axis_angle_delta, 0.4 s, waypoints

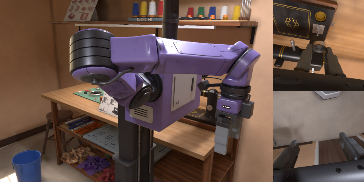R 371 -211 1149, 0 0 -100, 0 100 0, 94. L -221 539 1030, 0 45 -89, -100 1 0, 31. Base. Camera 522 -779 1445, -60 74 -29, 78 63 1

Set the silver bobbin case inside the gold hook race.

right position: -0.4 0.0 0.1; rotation: -0.03 -1.00 -0.01 0.2
left position: -0.3 0.0 -0.1; rotation: 0.02 -0.99 -0.11 0.2; gripper: 0.0
base: 1.1 0.0 -0.1
